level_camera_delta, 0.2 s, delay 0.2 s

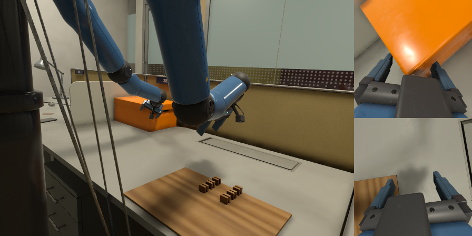R 138 229 870, -36 87 34, 68 0 73, 94. L -154 265 1345, -32 55 77, 89 45 4, 94. Base. Camera 387, 1 21 98, 100 -5 0

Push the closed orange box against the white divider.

R499500501500500500500 L501500493500499500500 B500500500
